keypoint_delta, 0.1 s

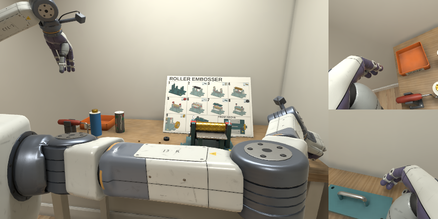R 466 296 617, 14 79 59, 99 -6 -16, 72, tips 15 3 124, 23 90 125, 7 90 125, -10 40 66, -22 39 60. L -375 29 759, 0 100 0, 16 0 -99, 96, tips 15 12 123, 21 -106 124, 4 -106 125, -13 -107 122, -28 -104 102. Base. Camera 335, 0 24 97, 100 -1 0

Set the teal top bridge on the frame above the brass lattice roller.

R509481544491525453483530459t500500500i500501500m500500500r500500499l500500500 L500500500
